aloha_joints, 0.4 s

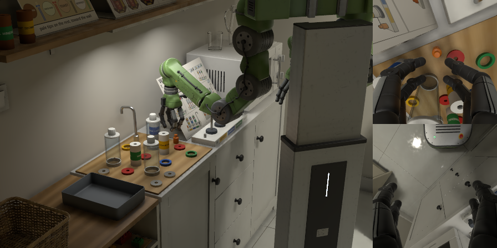R joints -13 -50 90 78 106 163 30, 367 -130 971, 0 0 -100, 0 100 0, 126, tips 18 -74 147, 18 74 147, -18 74 147, -18 -74 147. L joints 35 -4 34 88 105 165 92, 402 422 892, 0 0 -100, -92 -38 0, 32, tips 19 24 146, 18 -24 147, -18 -24 147, -18 24 147. Torso joints 740. Base. Camera -1629 916 1749, 89 -25 -38, -27 -96 -1
[0.608, -0.066, 0.599, 1.532, 1.825, 2.882, 1.610, 0.25, 0.019, 0.024, 0.146, 0.018, -0.024, 0.147, -0.018, -0.024, 0.147, -0.018, 0.024, 0.147, -0.231, -0.876, 1.571, 1.363, 1.858, 2.848, 0.518, 1.00, 0.018, -0.074, 0.147, 0.018, 0.074, 0.147, -0.018, 0.074, 0.147, -0.018, -0.074, 0.147, 0.740, 0.000, 0.000, 0.000]

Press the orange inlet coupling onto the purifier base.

[0.611, -0.042, 0.520, 1.577, 1.869, 2.838, 1.645, 0.26, 0.019, 0.024, 0.146, 0.018, -0.024, 0.147, -0.018, -0.025, 0.147, -0.018, 0.024, 0.147, -0.231, -0.876, 1.571, 1.361, 1.858, 2.848, 0.518, 1.00, 0.018, -0.074, 0.147, 0.018, 0.074, 0.147, -0.018, 0.074, 0.147, -0.018, -0.074, 0.147, 0.740, 0.000, 0.000, 0.000]
